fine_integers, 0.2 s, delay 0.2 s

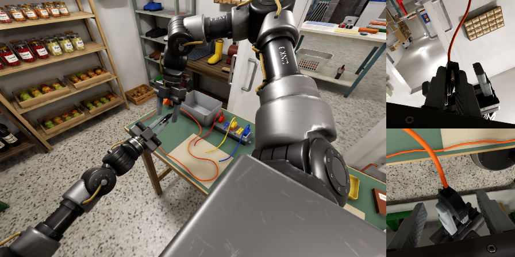R 491 -357 228, -4 37 -93, -99 -11 0, 68. L 493 -337 209, 10 -99 8, 80 13 59, 14. Camera 104 -63 613, 47 -55 -69, -76 -65 0
49137,-35705,22771,-21255,19131,4107,6780,49268,-33744,20880,13251,7602,-6781,1374

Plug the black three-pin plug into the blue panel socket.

49192,-36213,22785,-19169,17222,7073,4379,48932,-33929,20463,9371,9975,-12139,0
